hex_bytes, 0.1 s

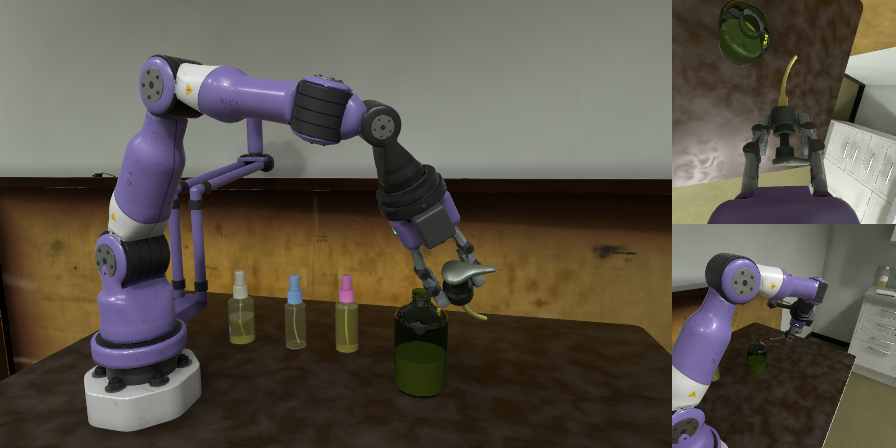R 134 154 491, 46 84 28, 86 -50 6, 32. Camera 347, 0 17 99, 100 1 0

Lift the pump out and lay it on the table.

7C77C08647DD84D8CCB9F
